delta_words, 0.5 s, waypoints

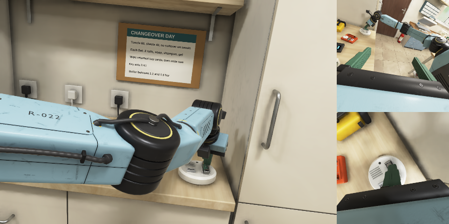R 156 330 693, 22 84 50, 92 -1 -38, 0. L -482 47 610, 89 31 -33, -29 -17 -94, 110. Camera 390, 3 26 97, 100 -10 0

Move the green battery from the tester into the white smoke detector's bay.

R left 18 up 63 near 15 tipnear 10 cw 4 tipright 3 open 70 L right 0
